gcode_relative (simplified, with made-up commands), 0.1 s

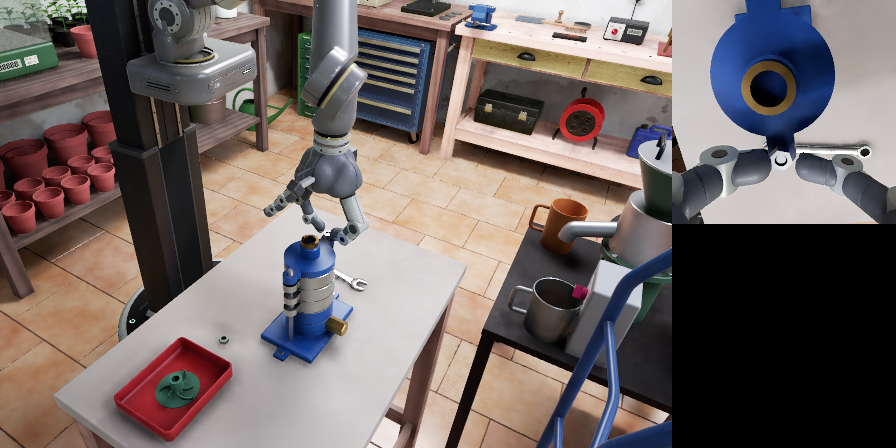R 594 -296 184, 0 0 -100, -97 25 0, 17, tips 0 -22 158, 30 121 160, 0 19 160, -30 123 159. Camera 890 -948 713, -32 75 -58, 90 42 5

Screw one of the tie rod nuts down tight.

G91 G1 X0.0 Y0.0 Z0.0 A0.0 B0.0 C11.9 S17.1
